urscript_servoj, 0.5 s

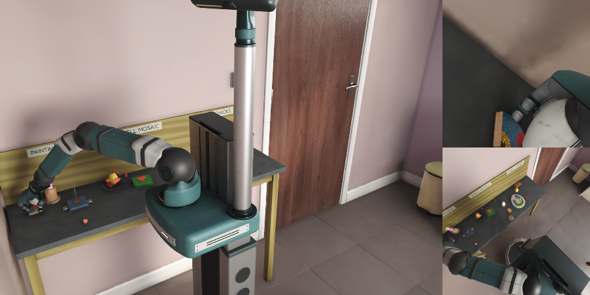R joints 59 78 57 3 -33, 436 -648 17, -20 -31 -93, 84 -55 0, 23, tips 15 20 124, 16 73 125, 7 43 69. Torso joints 719. Base. Camera 483 919 924, -49 -77 -42, -84 54 0
servoj([1.0367, 1.3596, 0.9864, 0.0564, -0.5826])
rq_move(194)
set_thumb([0.015, 0.020, 0.124])
set_index([0.016, 0.073, 0.125])
set_middle([0.007, 0.043, 0.069])
set_torso([0.719])
set_base([0.000, 0.000, 0.0000])

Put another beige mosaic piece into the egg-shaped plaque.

servoj([1.0409, 1.3033, 1.0445, 0.0547, -0.5825])
rq_move(232)
set_thumb([0.015, 0.026, 0.123])
set_index([0.016, 0.067, 0.125])
set_middle([0.007, 0.043, 0.065])
